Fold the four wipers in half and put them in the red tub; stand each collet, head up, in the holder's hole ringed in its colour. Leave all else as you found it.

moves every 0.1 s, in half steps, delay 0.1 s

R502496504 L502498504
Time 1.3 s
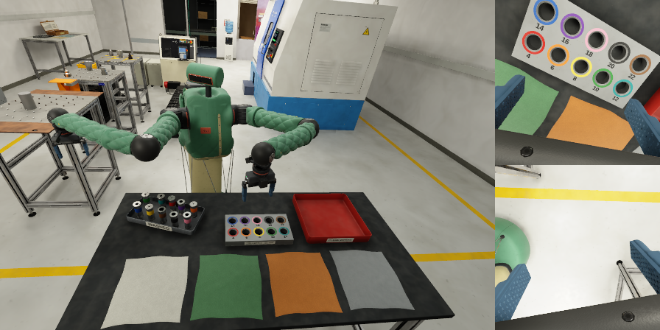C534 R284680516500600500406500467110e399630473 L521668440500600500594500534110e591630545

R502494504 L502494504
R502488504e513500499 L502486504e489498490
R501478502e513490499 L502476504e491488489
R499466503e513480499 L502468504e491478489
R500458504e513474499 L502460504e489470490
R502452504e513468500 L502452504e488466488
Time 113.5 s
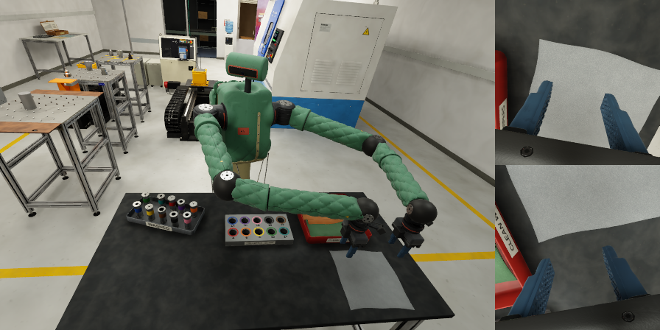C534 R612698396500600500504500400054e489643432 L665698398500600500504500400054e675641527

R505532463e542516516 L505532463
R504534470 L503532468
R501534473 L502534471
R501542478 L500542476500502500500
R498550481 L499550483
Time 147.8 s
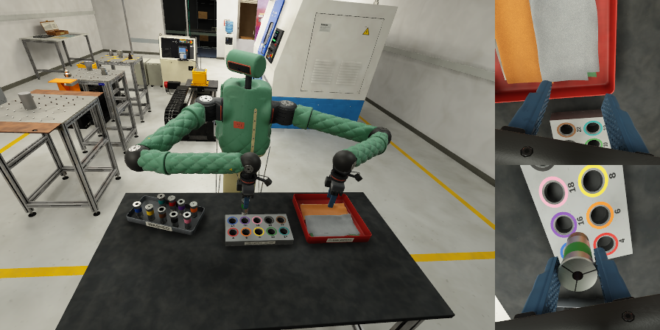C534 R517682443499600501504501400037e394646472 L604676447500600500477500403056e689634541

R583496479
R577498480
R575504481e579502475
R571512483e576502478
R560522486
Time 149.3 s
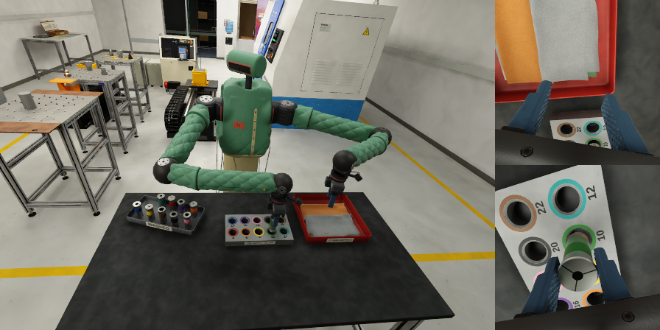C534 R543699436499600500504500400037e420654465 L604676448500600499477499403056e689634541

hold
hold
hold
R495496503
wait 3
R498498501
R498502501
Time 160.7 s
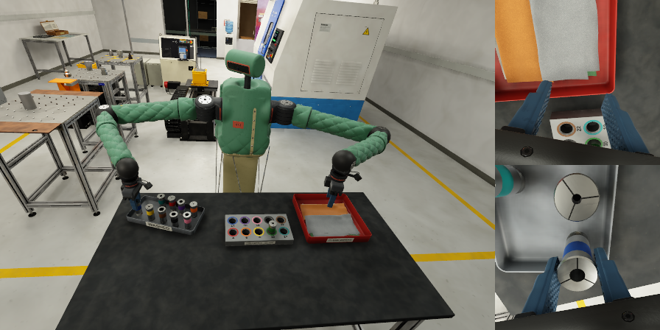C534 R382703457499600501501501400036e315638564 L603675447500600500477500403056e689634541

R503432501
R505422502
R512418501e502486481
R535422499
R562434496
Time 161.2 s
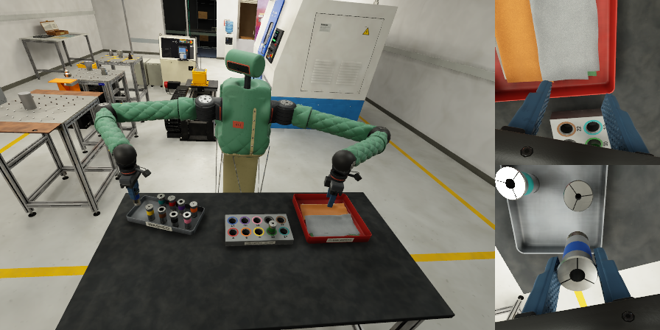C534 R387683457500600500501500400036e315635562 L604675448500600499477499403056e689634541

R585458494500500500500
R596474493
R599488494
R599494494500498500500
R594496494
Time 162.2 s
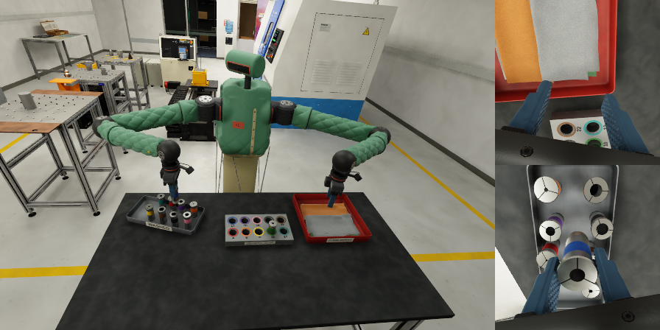C534 R434679454500600500503500400036e331640525 L604675447500600500477500403056e689634541

R601496495
R600496493
R598496493500498500500e570506413
R596496493
R594496494
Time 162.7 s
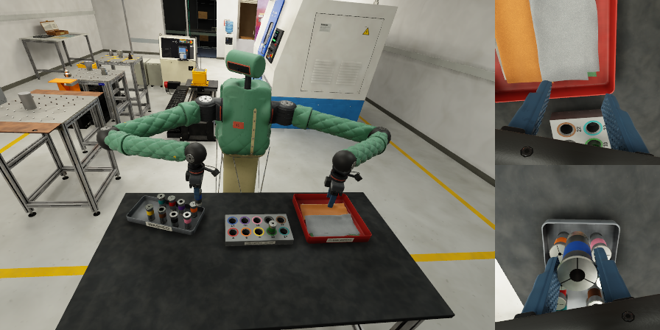C534 R461679452500600501504501400036e347642504 L604676447500600500477500403056e689635541

R594496494
R592496495
R588498495
R585508494e573508442
R582520496
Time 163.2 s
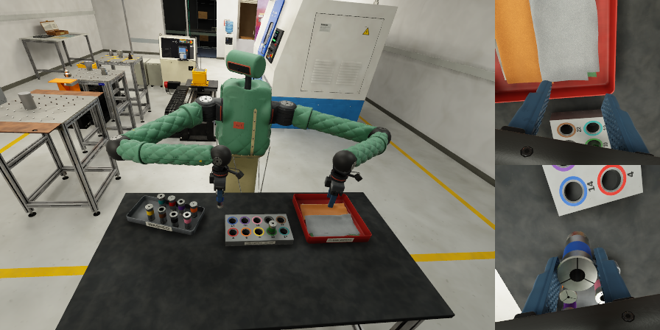C534 R485680450500600501504501400036e367644487 L604676447500600500477500403056e689634541

R563528498
R541536499
R521538502
R506540504
R501538502
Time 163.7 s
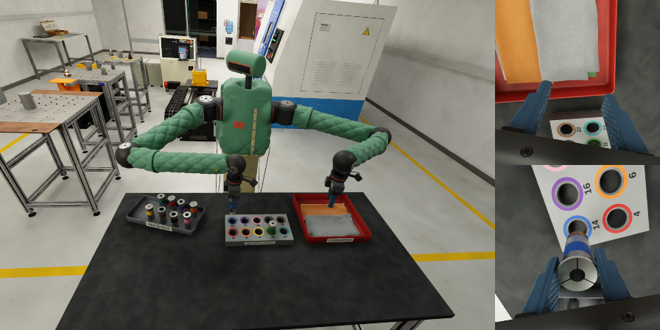C534 R496692450500600500504500400036e375649482 L604675448500600499477499403056e689634541

R501534502
R501530502
R498524501
R496510502
hold
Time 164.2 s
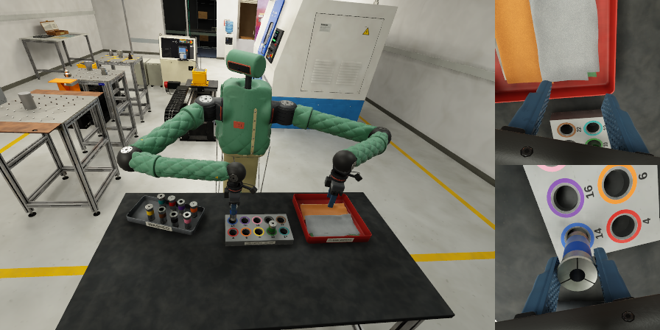C534 R496698449500600500504500400036e375654483 L604676447500600499477499403056e689634541

R499496503
R499496503
hold
hold
R496496502
R495496503
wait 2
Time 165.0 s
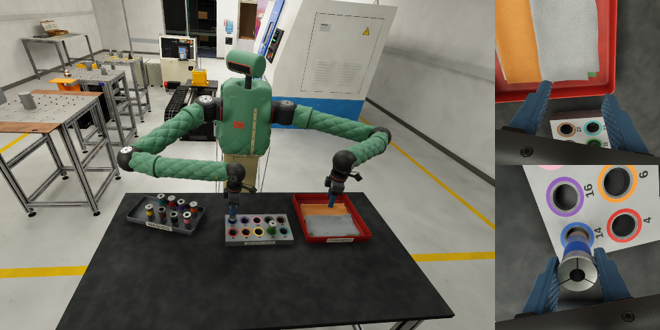C534 R496698450500600500504500400036e375654483 L604675448500600499477499403056e689634541

hold
R498498501
R499502503
R497506503
R497508503
R499510503
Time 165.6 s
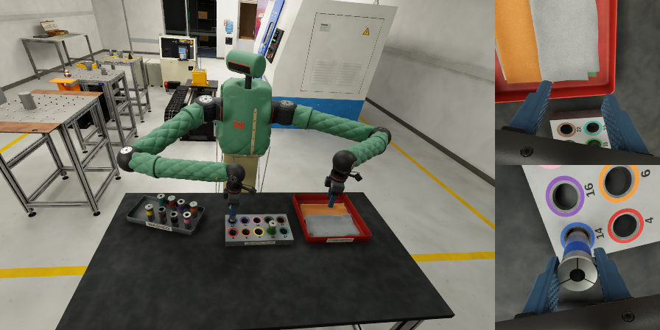C534 R496700450500600500504500400036e374655484 L604676448500600499477499403056e689634541

R499514503
R498516501
R496516502
R497514503
R497514503
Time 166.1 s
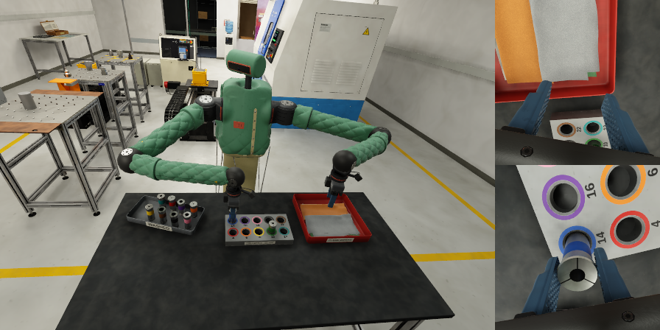C534 R496705450500600500504500400036e374657484 L604676447500600499477499403056e689634541

R499512503e507504497
R498510501
R498504501
R499504503
hold
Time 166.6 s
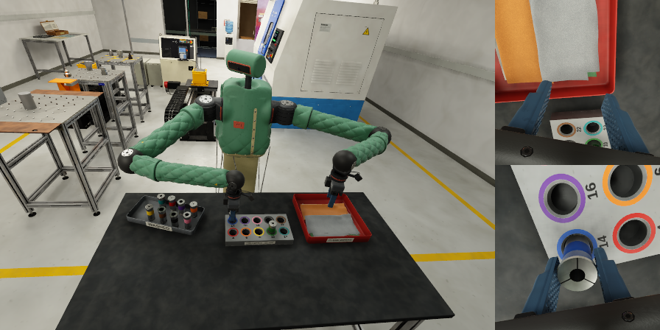C534 R496708450500600500504500400036e374658484 L604676448500600499477499403056e689634541

hold
R499498503500500500517
hold
hold
hold
R496498502
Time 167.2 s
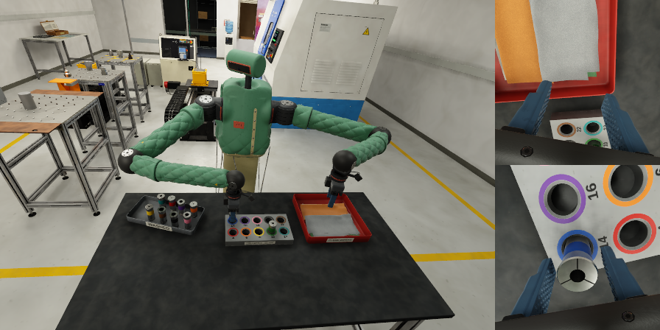C534 R496708450500600500504500400053e375658484 L604676448500600499477499403056e689634541

hold
hold
hold
R499486503
R499472503
R498452501
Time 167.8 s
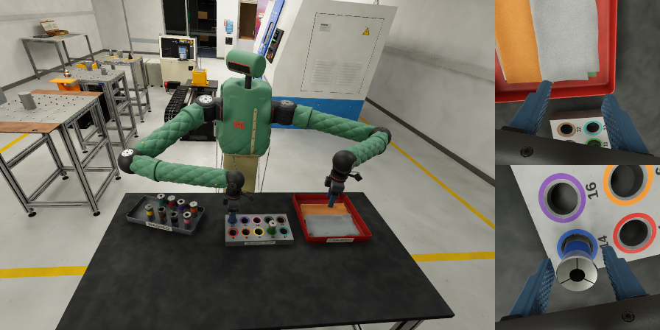C534 R496707450500600500504500400053e375657484 L604676447500600499477499403056e689634541

R492440502
R473438504
R448446506
R422460507
R405474508e432480549
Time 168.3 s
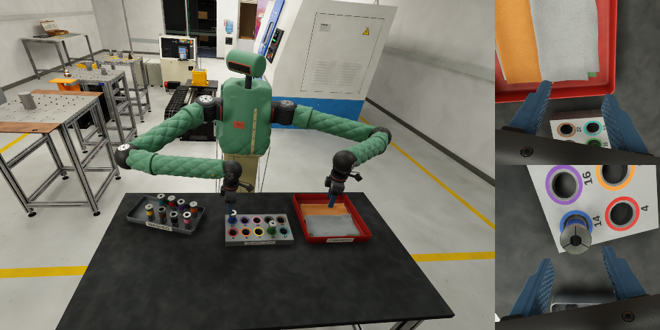C534 R486693450500600500504500400053e366650489 L604676447500600499477499403056e689634541

R398488507
R399494509
R400498508
R400498508500502500500
R398498507
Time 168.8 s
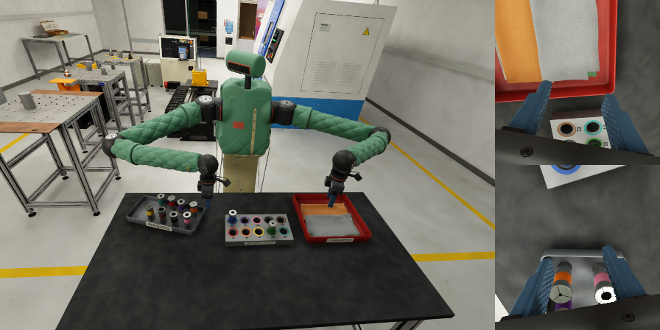C534 R460691451500600500503500400053e346647506 L604675448500600499477499403056e689634541

R398498507500502500500e442488571
R394498509e447482571
R397498510501502502500
R399500509
R400498507500502500500
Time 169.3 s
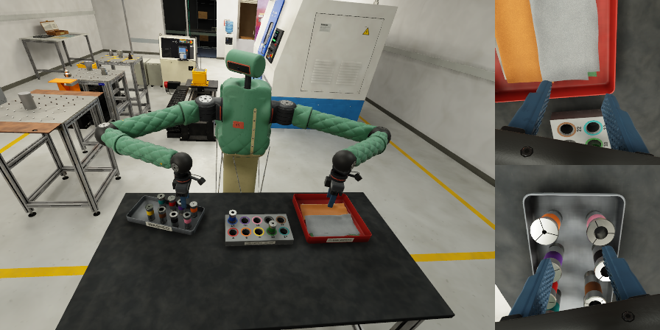C534 R436692453500600500502500400053e331643526 L604675448500600499477499403056e689634541

R400498508
R403498509
R408500507
R415506506
R426516506e483490541
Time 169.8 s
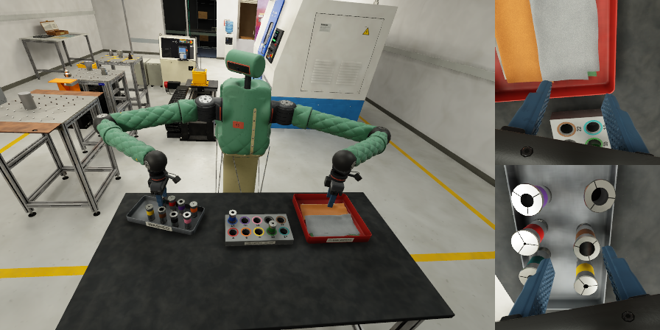C534 R411692453500600500501500400053e321641545 L604675448500600499477499403056e689634541

R434526506
R454528506
R471530504
R488526503
R495524503
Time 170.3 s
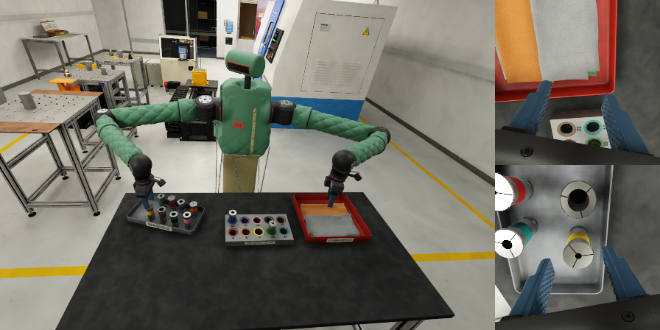C534 R397700454500600501501501400053e318640553 L604675448500600499477499403056e689634541

R498520501
R501520502
R502520504
R502520504
R501516502
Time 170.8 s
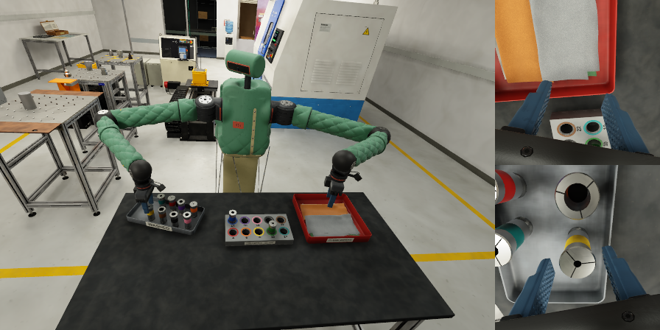C534 R397707454500600501501501400053e318642553 L604675447500600499477500403056e689634541

R501512502
R501508502
R501504502
R501502502
hold
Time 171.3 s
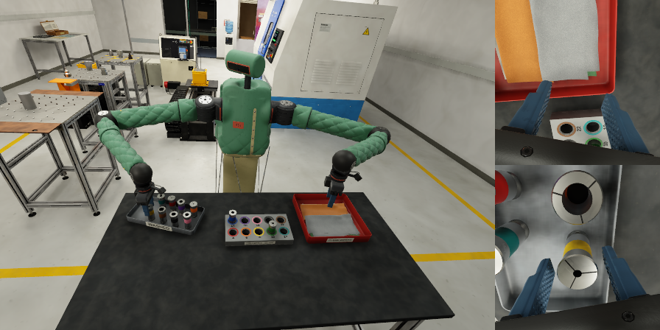C534 R397709454500600500501500400053e318642552 L604675448500600499477500403056e689634541

hold
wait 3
R503496503
hold
hold
hold
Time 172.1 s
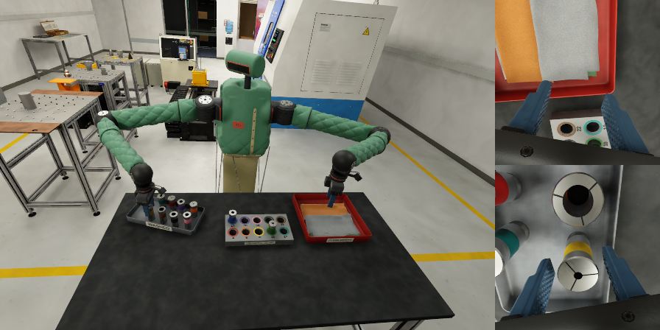C534 R397709454500600500501500400053e318642552 L604675448500600499477500403056e689634541

R501496502500500500492
hold
hold
hold
R501498502498500501460
R501498502498500501460
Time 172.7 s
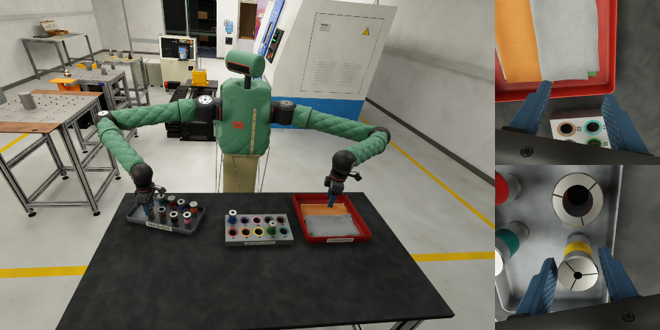C534 R397709454500600500501500400037e318642552 L604675448500600499477500403056e689634541

R501498502500500500490
R501498502500500500490
R501498502500500500490
hold
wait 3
R501488502
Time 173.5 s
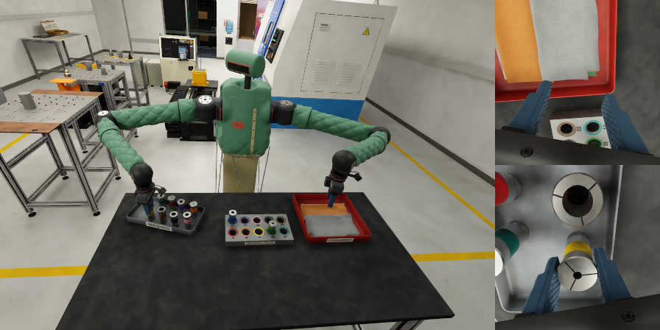C534 R397709454500600500501500400037e318642552 L604675448500600499477500403056e689634541

R501476502
R501462502
R502452504
R503438501
R503428501
